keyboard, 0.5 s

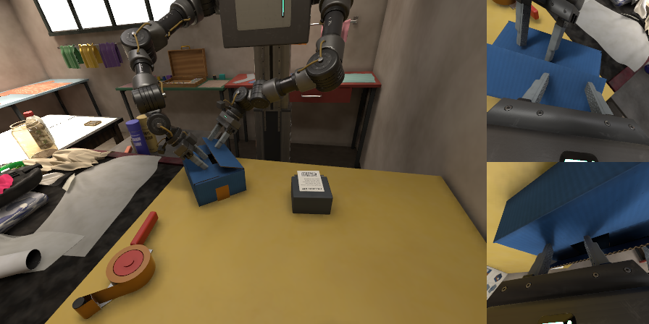R -183 445 710, 57 82 8, -14 0 99, 60. L -152 422 818, -65 68 -34, -47 -1 88, 70. Base. Camera 1366, -4 54 84, 100 8 0

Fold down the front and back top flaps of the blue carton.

L> a9 f14 s1
